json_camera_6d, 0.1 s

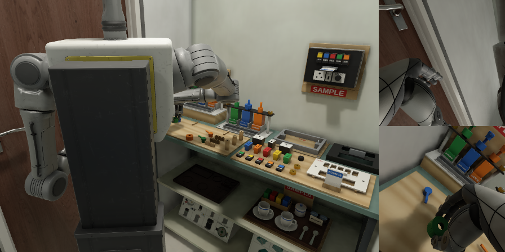R -84 -44 1465, 0 92 39, 56 -33 76, 32, tips 15 26 134, 26 74 135, 7 75 135, -11 44 65. L -530 -182 875, -32 -71 -63, 93 -35 -8, 104, tips 9 10 133, 25 -112 135, 6 -113 135, -11 -113 131. Base. Camera 612, 0 -92 -39
{"right": {"position": [-0.084, -0.044, 1.465], "rotation": [-0.827, -0.216, 0.519, 0.562, -0.327, 0.760], "gripper": 0.032, "thumb": [0.015, 0.026, 0.134], "index": [0.026, 0.074, 0.135], "middle": [0.007, 0.075, 0.135], "ring": [-0.011, 0.044, 0.065]}, "left": {"position": [-0.530, -0.182, 0.875], "rotation": [0.158, 0.614, -0.773, 0.934, -0.346, -0.084], "gripper": 0.104, "thumb": [0.009, 0.010, 0.133], "index": [0.025, -0.112, 0.135], "middle": [0.006, -0.113, 0.135], "ring": [-0.011, -0.113, 0.131]}, "base": [0.000, 0.000, 0.000]}

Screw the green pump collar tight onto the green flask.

{"right": {"position": [-0.035, -0.067, 1.466], "rotation": [-0.864, -0.194, 0.464, 0.503, -0.337, 0.796], "gripper": 0.017, "thumb": [0.016, 0.039, 0.131], "index": [0.025, 0.066, 0.134], "middle": [0.007, 0.069, 0.133], "ring": [-0.011, 0.045, 0.062]}, "left": {"position": [-0.530, -0.182, 0.875], "rotation": [0.157, 0.614, -0.773, 0.934, -0.346, -0.085], "gripper": 0.104, "thumb": [0.009, 0.010, 0.133], "index": [0.025, -0.112, 0.135], "middle": [0.006, -0.113, 0.135], "ring": [-0.011, -0.113, 0.131]}, "base": [0.000, 0.000, 0.000]}
